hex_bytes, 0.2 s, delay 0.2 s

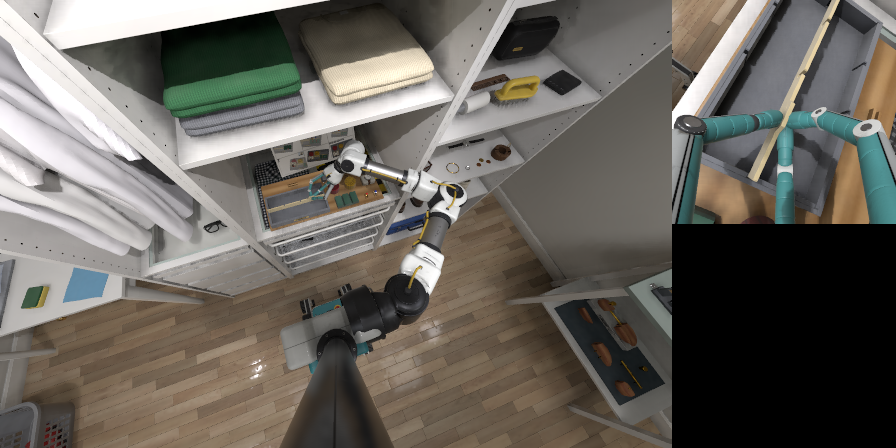R -109 896 513, -59 79 -19, -31 -1 95, 0, tips 0 -7 199, 3 4 199, -4 4 199. Base. Camera 1026, 0 92 39, 100 0 0

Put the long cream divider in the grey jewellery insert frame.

7D98098267FD81F7FDD4B800800800800800800800800800800800800
